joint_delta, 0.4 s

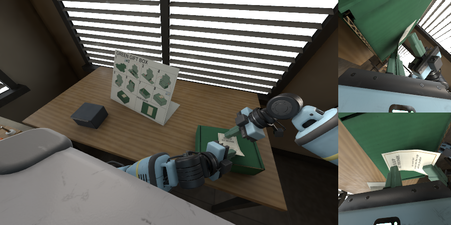R joints 96 36 -77 94 94 -75 132, 512 -98 105, -8 42 -91, -98 -20 -1, 0. L joints 45 9 -60 120 -5 -60 147, 430 -112 112, 68 -62 -38, 56 11 82, 0. Torso joints 433. Base. Head 22 48. Camera 173 30 541, 62 25 -74, 37 -93 0

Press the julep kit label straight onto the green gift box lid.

R486495495490489510491500 L501500501499501501500502 B500500500
